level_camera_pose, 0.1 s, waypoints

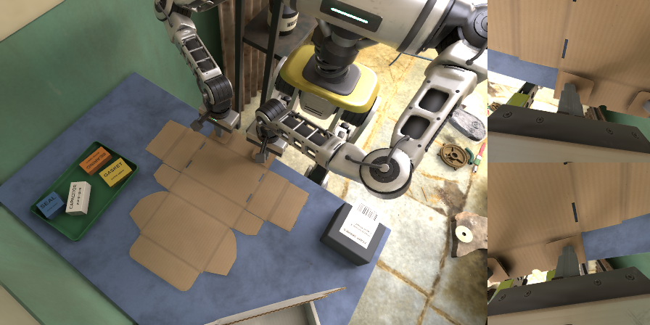R -52 782 486, -3 100 2, -86 -4 51, 0. L 92 778 405, 3 100 -1, -87 4 50, 0. Base. Camera 802, 3 90 44, 100 -3 0
R487696372497600502414496551000 L523695351503600499413504550000 B500500500

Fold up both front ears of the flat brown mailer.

R482688369496600501414496550000 L523687344504600499414504550000 B500499500
